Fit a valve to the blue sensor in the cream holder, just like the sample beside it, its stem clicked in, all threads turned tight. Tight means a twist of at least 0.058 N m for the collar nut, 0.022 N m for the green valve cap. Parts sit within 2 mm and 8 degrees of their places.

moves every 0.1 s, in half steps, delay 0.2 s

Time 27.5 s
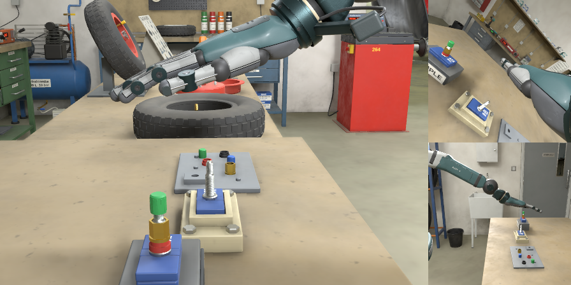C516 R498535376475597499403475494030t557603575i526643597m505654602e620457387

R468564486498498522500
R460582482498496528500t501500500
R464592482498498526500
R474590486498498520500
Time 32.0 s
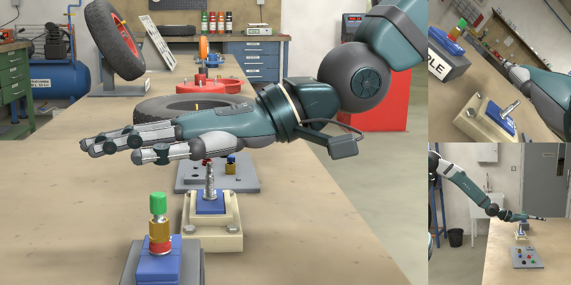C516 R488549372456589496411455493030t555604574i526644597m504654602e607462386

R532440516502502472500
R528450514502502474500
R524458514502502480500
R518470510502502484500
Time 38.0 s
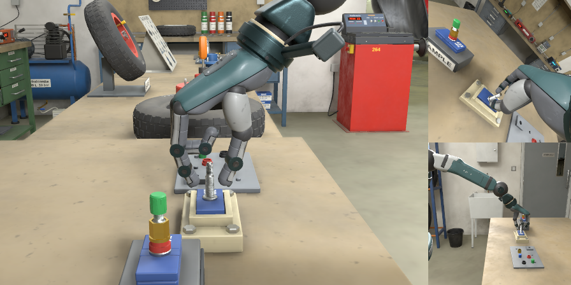C516 R498546376500600500400500495007t515531624i516563625m506544574e608461387

Ri500496500
Rt500503500i500496500
Rt500504500i501496500
Rt500502500i501496500
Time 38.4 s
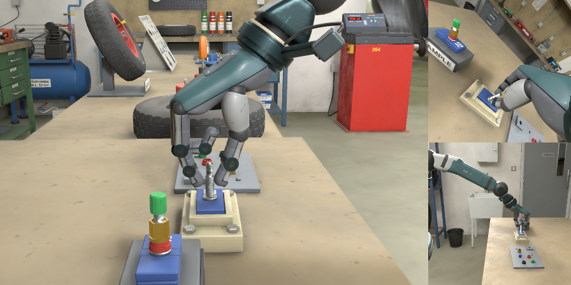C516 R498546376500600500400500495001t515535624i516558625m506544574e608461387

Rt500501500i500499500
Rt500505498i500496498m500500499
R500502500t501509497i501492497m500500497
Rt501510496i502491496
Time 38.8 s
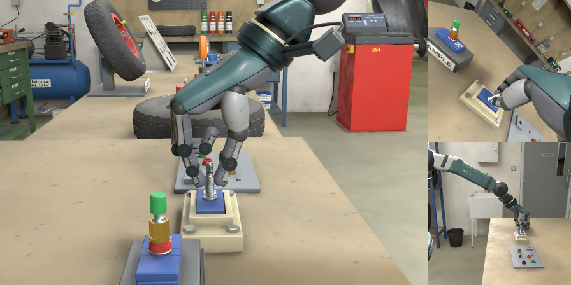C516 R498546376500600500400500495000t515535625i516557625m506544574e608461387

Rt501510497i502491497m500500497
Rm500500497
Ri501491497m500500497
Rm500500497
hold
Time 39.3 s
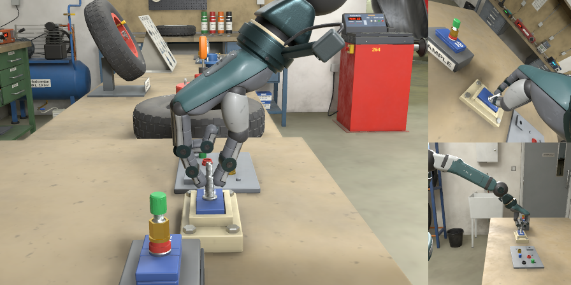C516 R498546377500600500400500495000t515537624i517556625m506544570e608461387

R500498500m500500497
R500496500
hold
R500496500m500500497
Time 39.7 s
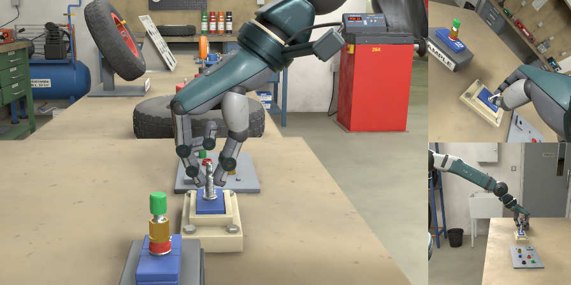C516 R498546376500600500400500495000t515537624i516556625m506544566e609461387

hold
hold
hold
hold
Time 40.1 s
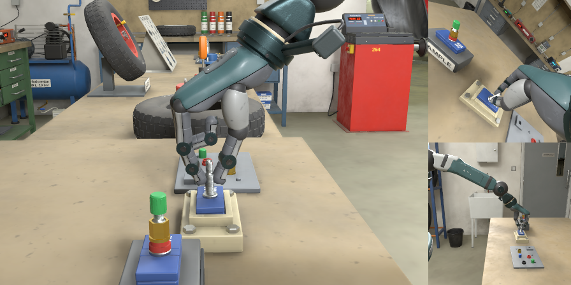C516 R498545376500600500400500495000t515537624i516556625m507544563e609461387

Rm500501499
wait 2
R500502500
R500504500
R500506500
R500506500
hold
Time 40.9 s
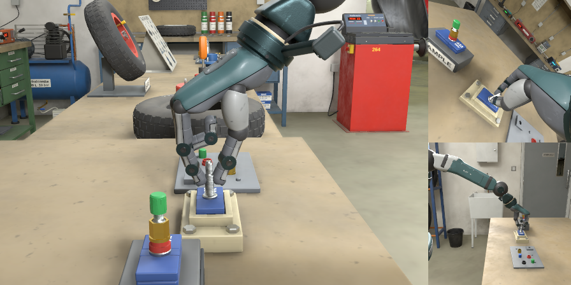C516 R498546376500600500400500495000t515537624i516556625m507545563e608461387

hold
Rt502507498i501493498
Rt500502499i500498499
Rt500499500i500501500
Rt500497500i500503500
Rt500495500i500505500
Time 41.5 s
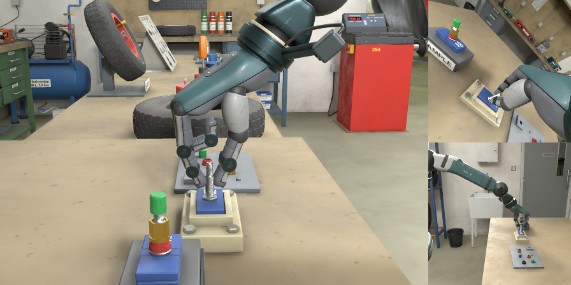C516 R498546376500600500400500495001t515535624i516557625m507545563e608461387

Rt500485500i499516500m500499505
Rt500487500i499514500m500499504
Rt500491500i499510500m500499508
Rm500500506
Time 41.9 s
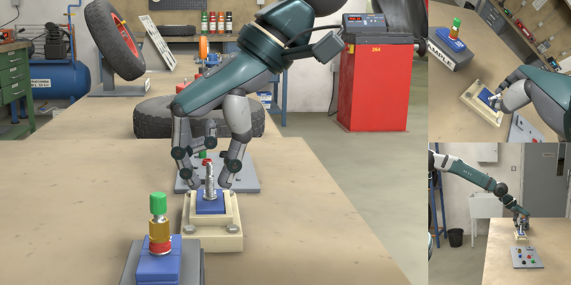C516 R498546376500600500400500495018t515524624i515570625m507544566e608461387

Rm500500506
R500496500m500500504
R500476502
R500456508
